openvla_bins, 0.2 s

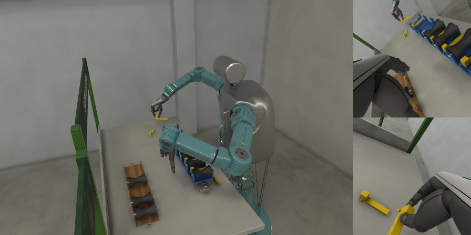R -144 -14 1806, 1 95 30, -96 -8 27, 5, tips 15 31 124, 16 59 125, 6 44 63. L -35 208 1132, 6 91 42, 32 38 -87, 96, tips 15 22 118, 21 -115 119, 5 -115 120. Base. Camera 849, -5 -91 -42

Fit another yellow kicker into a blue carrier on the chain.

142 127 99 119 92 112 0 128 128 128 128 128 128 128 128 128 128 128 128 128 128 128 255 128 128 128 128 128 128 128 128 128 128 128 128
